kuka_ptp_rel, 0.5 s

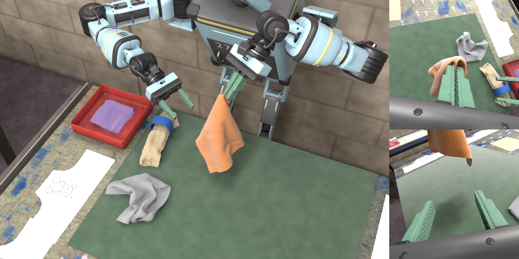R joints 117 54 -91 125 72 -17 18, 497 -43 1046, 39 87 -31, 91 -42 -2, 61. L joints 147 39 -78 96 94 -82 34, 563 144 1254, 59 -30 -75, -46 -89 0, 2. Torso joints 392. Base. Camera 1406 489 2158, -58 -31 -75, -44 90 -3

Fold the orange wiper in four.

R: PTP_REL {A1 -6.87, A2 -2.37, A3 7.82, A4 3.22, A5 -19.20, A6 -8.62, A7 18.24}
L: PTP_REL {A1 2.60, A2 -3.76, A3 -3.61, A4 0.02, A5 -6.00, A6 -3.68, A7 14.52}
L: GRIP(0.0)
